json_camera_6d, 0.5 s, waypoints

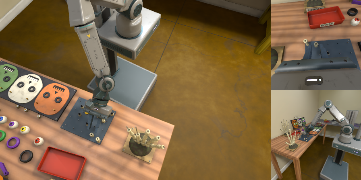R -188 170 834, -29 91 30, -93 -34 15, 26. Base. Camera 871, 3 -48 -88
{"arm": {"position": [-0.188, 0.170, 0.834], "rotation": [-0.239, 0.240, -0.941, -0.928, -0.342, 0.148], "gripper": 0.026}, "base": [0.000, 0.000, 0.000]}

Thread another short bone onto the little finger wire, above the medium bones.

{"arm": {"position": [-0.196, 0.197, 0.843], "rotation": [-0.239, 0.241, -0.941, -0.928, -0.342, 0.148], "gripper": 0.026}, "base": [0.000, 0.000, 0.000]}
